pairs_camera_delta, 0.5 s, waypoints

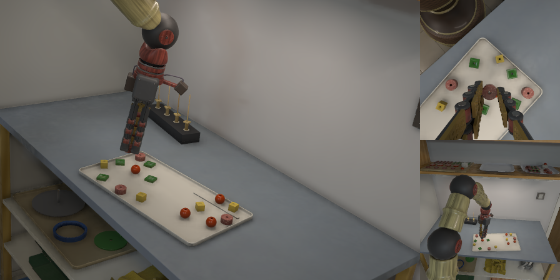R -187 4 1443, -28 88 38, -1 -40 92, 24. Base. Camera 691, 12 -91 -40

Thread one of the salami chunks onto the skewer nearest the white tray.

position x=+19 y=-24 z=+28 rotation rx=-1.4 ry=+7.5 rz=+2.6 grip=-11 | base forward=+0 left=+0 turn_left=+0.0
